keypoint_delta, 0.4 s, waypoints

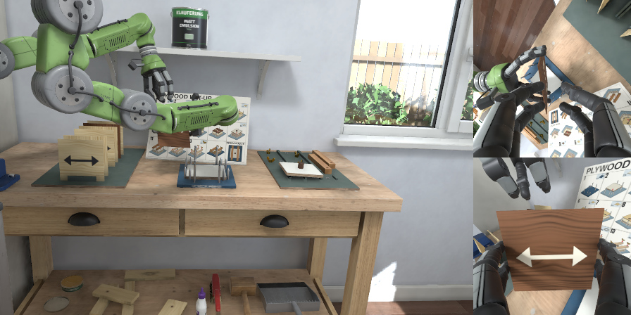R -206 260 1277, -72 37 59, 68 19 71, 126, tips 18 -77 144, 18 76 146, -18 76 145, -18 -77 144. L -254 165 1309, 32 93 -17, -67 34 66, 24, tips 18 21 146, 18 -19 147, -18 -19 147, -18 20 146. Base. Camera 1323, 2 27 96, 100 -6 0

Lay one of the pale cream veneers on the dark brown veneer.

R515480514528566513560575457t500506502i500486505m500487504r500515505 L416522432499500527480511509t500499500i500499500m500499500 B500500500
